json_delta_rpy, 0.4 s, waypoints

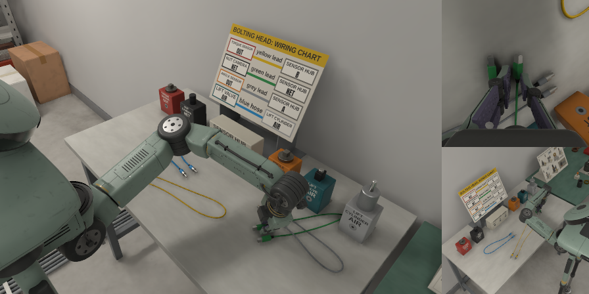R 640 -291 28, 19 29 -94, 50 79 35, 16. Base. Camera 92 -593 801, 59 52 -62, 67 -74 1

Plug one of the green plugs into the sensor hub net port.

{"arm": {"position": {"x": 5.7, "y": 8.6, "z": -5.8}, "rotation": {"roll": -0.4, "pitch": 0.4, "yaw": 0.0}}, "base": {"forward": -0.1, "left": 0.1, "turn_left": 0.0}}
